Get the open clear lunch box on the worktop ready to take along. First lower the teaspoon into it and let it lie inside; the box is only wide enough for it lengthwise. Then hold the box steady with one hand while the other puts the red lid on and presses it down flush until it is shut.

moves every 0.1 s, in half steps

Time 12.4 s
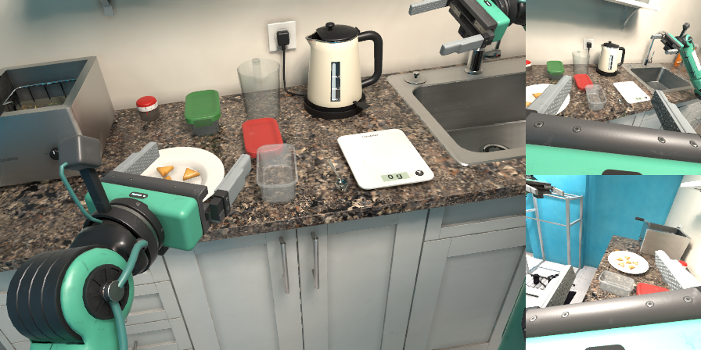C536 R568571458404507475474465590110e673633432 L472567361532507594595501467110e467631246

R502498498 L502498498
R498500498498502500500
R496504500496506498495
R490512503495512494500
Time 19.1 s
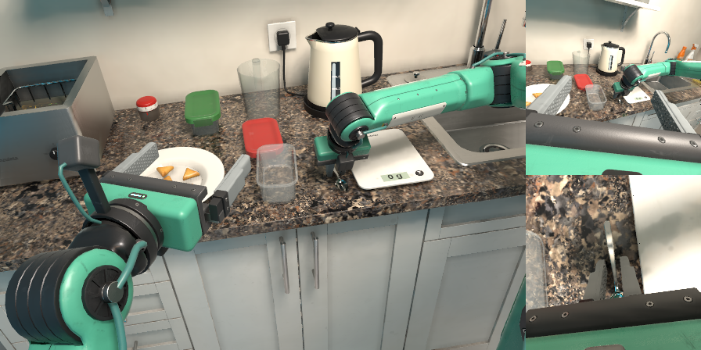C536 R527652462495591542599500513019e617607469 L472567361532507594595501467110e467631246

hold
R500498500
hold
hold
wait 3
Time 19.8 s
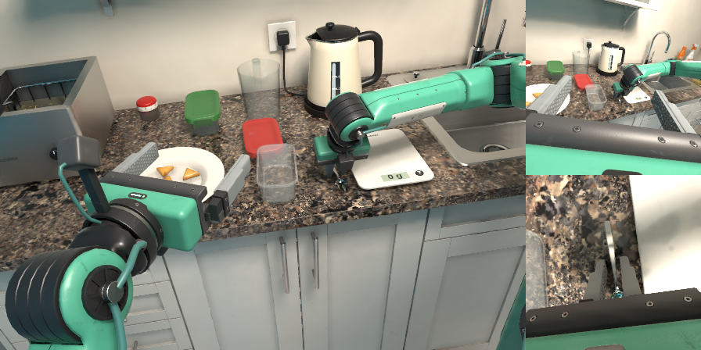C536 R526652462495591542599500513019e617607469 L472567361532507594595501467110e467631246

R502496498502500500481
hold
hold
hold
R502498500
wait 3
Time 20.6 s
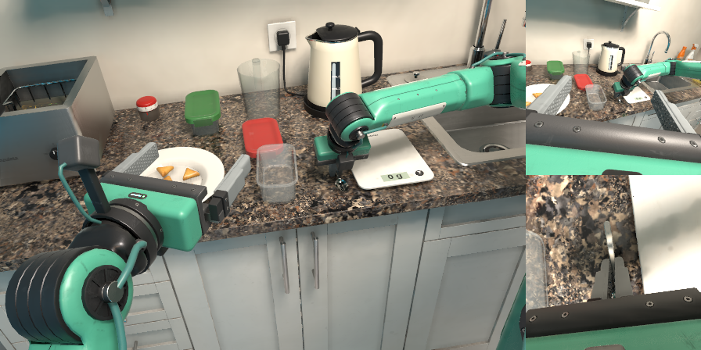C536 R527651462495590542599500513005e617607469 L472567361532507594595501467110e467631246

R496484498500500502506
R492468497
R484446499498502500500
R476428498
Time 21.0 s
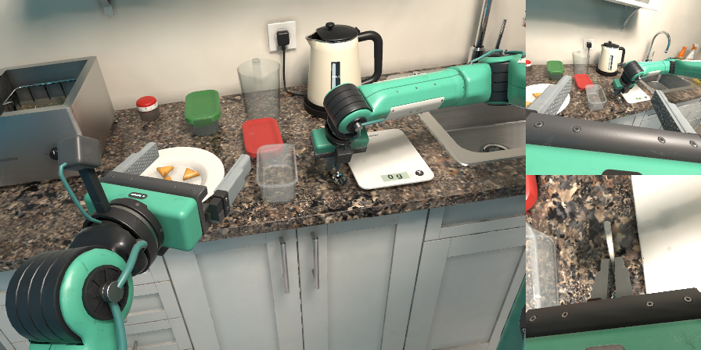C536 R524645462495591542599500512006e615605469 L472567361532507594595501467110e467631246

R466422495500504500500e449450512
R458428495500506500500e443426515
R434450493500508500500e421434506
R412476491500510500500e400456490
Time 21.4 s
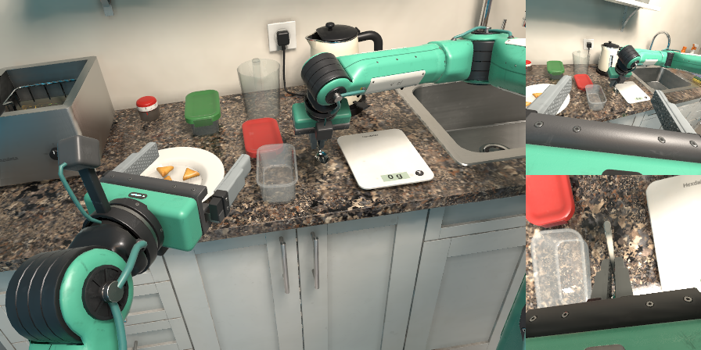C536 R514631460497591542600500508006e601593472 L472567361532507594595501468110e467631246

R404494490500510500500e397482478
R410502491500510502500e410498473
R436506493502508502500
R464502495
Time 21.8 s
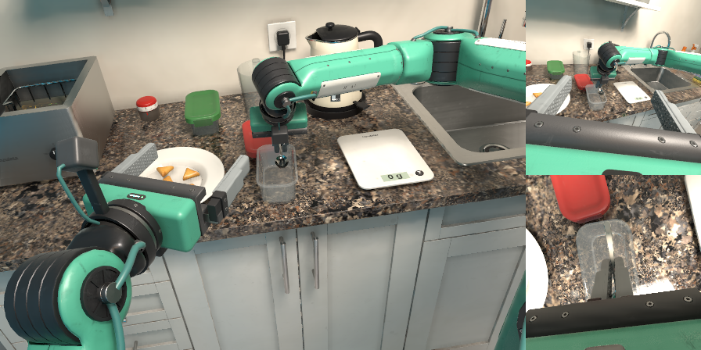C536 R495631459500591542600500500006e582590467 L472567361532507594595501467110e467631246

R486500497
hold
hold
hold
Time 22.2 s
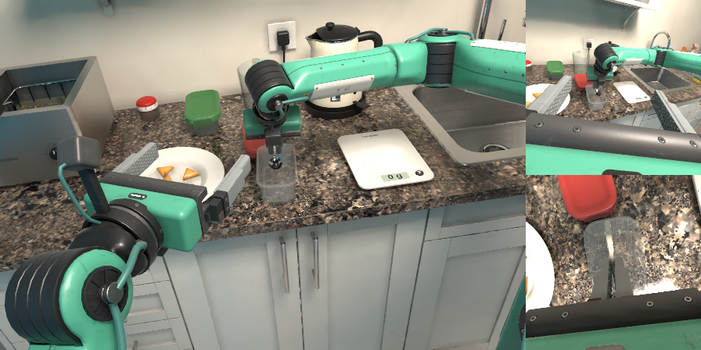C536 R493631458500591542600500500006e580590466 L472567361532507594595501468110e467631246

hold
hold
R502508500500502500500
R502520498
R502536498500502500500
